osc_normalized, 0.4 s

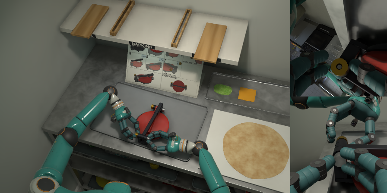R 486 1 72, -4 99 -10, 100 4 0, 6, tips 0 -13 145, 12 10 145, -12 11 146. L 490 81 71, -51 -70 -50, 83 -25 -50, 28, tips 0 23 145, 12 -22 147, -12 -22 146. Base. Camera -219 -333 1374, 56 27 -78, 34 -94 -7

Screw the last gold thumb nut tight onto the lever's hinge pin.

[0.000, 0.000, 0.000, 0.000, 0.000, 0.000, 1.00, 0.000, 0.000, 0.000, 0.000, 0.000, 0.000, 0.000, 0.000, 0.000, -0.004, 0.002, -0.005, 0.002, 0.005, 0.001, 0.62, 0.000, -0.020, 0.001, 0.000, 0.027, 0.005, 0.000, 0.026, 0.000, 0.000, 0.000, 0.000]
